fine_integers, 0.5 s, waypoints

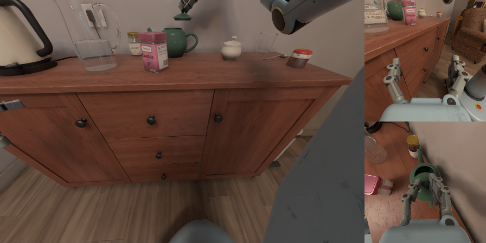R 602 -586 989, 68 25 -69, 34 -94 0, 19. L 548 27 794, -27 -95 -14, -96 27 0, 104. Camera 137 -63 960, 50 -56 -66, -75 -67 0
60177,-58606,98902,-27226,-4806,-11705,1915,54826,2663,79362,10933,-14399,9507,10400

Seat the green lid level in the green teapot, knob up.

64294,-56929,96206,-27280,-4701,-11712,46,54874,2709,79321,10935,-14389,9508,10400
